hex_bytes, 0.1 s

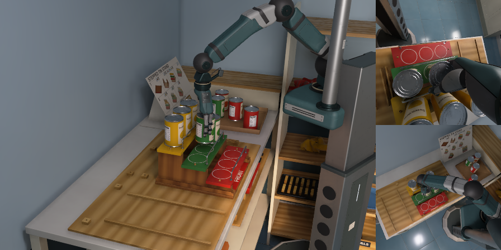R 66 716 1683, -17 80 58, 22 60 -77, 85, tips 17 32 127, 23 131 110, 4 133 118. Base. Camera 969, 0 41 91, 100 -1 0

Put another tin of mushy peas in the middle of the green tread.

80184B85E802807807443800800800800800800800800800800800800
